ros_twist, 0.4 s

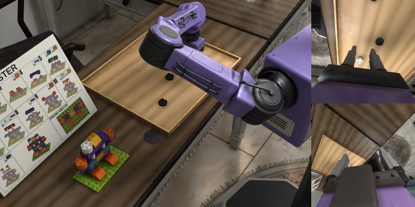R 594 -303 301, 0 0 -100, -52 -85 0, 94. L 460 87 84, -1 1 -100, 98 18 -1, 41. Camera -311 977 1069, 51 -49 -71, -69 -73 0

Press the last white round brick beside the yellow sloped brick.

right_twist: {linear: {x: 0.000, y: 0.000, z: 0.000}, angular: {x: 0.00, y: 0.00, z: 0.00}}
right_gripper: {position: 0.094}
left_twist: {linear: {x: 0.019, y: -0.124, z: -0.056}, angular: {x: 0.00, y: 0.00, z: -0.03}}
left_gripper: {position: 0.041}
